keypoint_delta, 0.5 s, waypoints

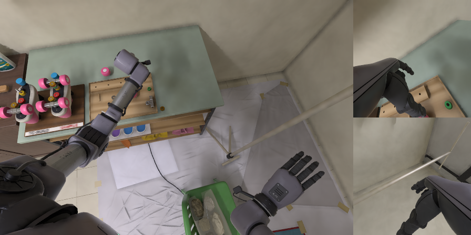R 369 570 44, 82 44 36, 18 -80 57, 96, tips 15 -12 123, 26 105 124, 5 106 125, -16 106 122, -40 102 103. L -207 725 533, 0 100 0, 31 0 -95, 57, tips 15 3 124, 25 -95 126, 5 -43 74, -11 -40 66, -27 -38 60. Base. Head 33 69. Camera 869, 0 93 36, 100 0 0

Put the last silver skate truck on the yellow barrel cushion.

R500500500t500500500i500500500m500500500r500500500 L567583385500499495502500505t500500500i500500500m500500500r500500500l500500500 B500500500 E499500
